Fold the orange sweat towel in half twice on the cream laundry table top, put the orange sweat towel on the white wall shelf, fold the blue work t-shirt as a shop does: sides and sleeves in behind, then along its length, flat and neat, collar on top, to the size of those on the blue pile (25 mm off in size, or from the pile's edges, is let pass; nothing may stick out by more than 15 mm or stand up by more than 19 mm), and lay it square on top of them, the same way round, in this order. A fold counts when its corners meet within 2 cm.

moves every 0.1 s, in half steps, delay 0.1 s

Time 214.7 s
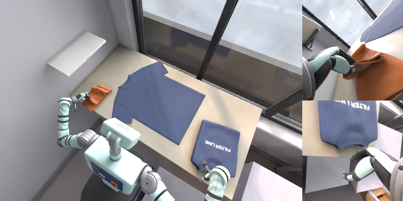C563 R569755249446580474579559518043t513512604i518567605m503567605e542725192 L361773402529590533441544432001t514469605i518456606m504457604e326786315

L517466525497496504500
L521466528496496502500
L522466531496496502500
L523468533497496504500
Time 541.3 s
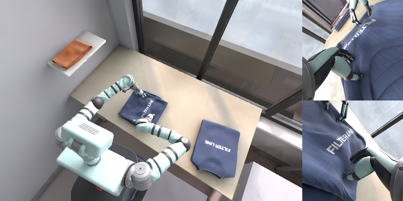C563 R488781352502600502556497583044t513511605i518567606m504567605e538730294 L468781405504600498411504545044t513489604i518433605m503432605e395736368

R499498498
L499498498
R499500498 L499500498m500500501
R499502498 L498500496
L496500497
L496500497
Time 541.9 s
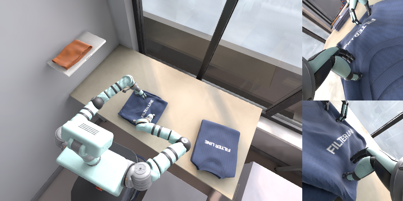C563 R488782352502600502556497583043t513511605i518567606m504567605e538730294 L468782405504600499410504544044t513489604i518433605m503432606e395736368

R499502498 L499502498
hold
hold
R497502499t500499500 L496500497
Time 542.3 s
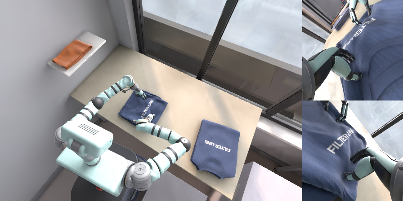C563 R488782352502600502556497583043t513512605i518567606m504567605e538731294 L468782405504600499410504544044t513489604i518433605m503432606e395736368

L496502497
R499502498t500498500
hold
Lt500501501m500501500
hold
Li499500500m501501499
hold
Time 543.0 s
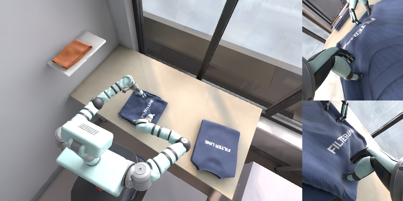C563 R488782352502600502556497583044t512511604i518567606m504567605e538731294 L468782405504600499410504544044t513489605i518433605m504433605e395736368

Lt500501500
R499502498502500499500
L499502498m500500501
Rt501498500 Li501500501
R499504498i500500499 L496502497m499500501
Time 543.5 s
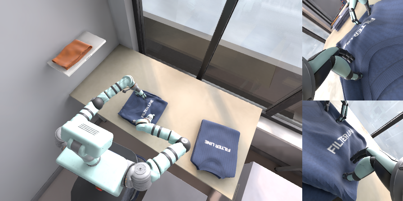C563 R488782352502600502556497583044t512511604i518567606m504567605e538731294 L468782405504600499410504544044t513489605i517433605m504433605e395736368

R504504500500496500500 L492502497499496503500t500501499
R509504504500490500500 L487502496500492504500
R513504507502484499500i500501500 L481502494501488502500
R514502506502482499500i500501501 L479504495500484500500i500500499
